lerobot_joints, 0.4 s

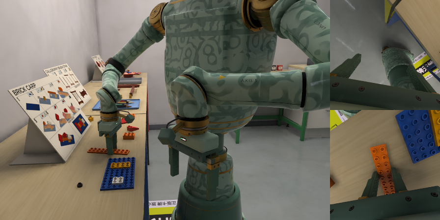R joints 35 46 -73 110 73 -95 -43, 317 -210 13, 0 -1 -100, 72 70 0, 31. L joints 39 56 -63 121 90 -105 92, 336 256 106, 0 0 -100, 0 -100 0, 110. Torso joints 453. Base. Camera 678 628 410, -57 -78 -26, -80 59 -2
{"right_j1.pos": 34.7, "right_j2.pos": 46.0, "right_j3.pos": -72.6, "right_j4.pos": 110.4, "right_j5.pos": 72.6, "right_j6.pos": -94.7, "right_j7.pos": -42.9, "right_grip.pos": 28, "left_j1.pos": 39.3, "left_j2.pos": 56.4, "left_j3.pos": -62.9, "left_j4.pos": 120.7, "left_j5.pos": 90.1, "left_j6.pos": -105.4, "left_j7.pos": 91.5, "left_grip.pos": 100, "t1.pos": 452.8, "forward.pos": 0.0, "left.pos": 0.0, "turn_left.pos": 0.0}

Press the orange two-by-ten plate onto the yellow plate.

{"right_j1.pos": 39.1, "right_j2.pos": 44.1, "right_j3.pos": -72.0, "right_j4.pos": 115.2, "right_j5.pos": 79.9, "right_j6.pos": -104.3, "right_j7.pos": -25.1, "right_grip.pos": 0, "left_j1.pos": 39.3, "left_j2.pos": 56.4, "left_j3.pos": -62.8, "left_j4.pos": 120.7, "left_j5.pos": 90.1, "left_j6.pos": -105.3, "left_j7.pos": 91.4, "left_grip.pos": 100, "t1.pos": 452.8, "forward.pos": -0.1, "left.pos": -0.1, "turn_left.pos": 0.0}
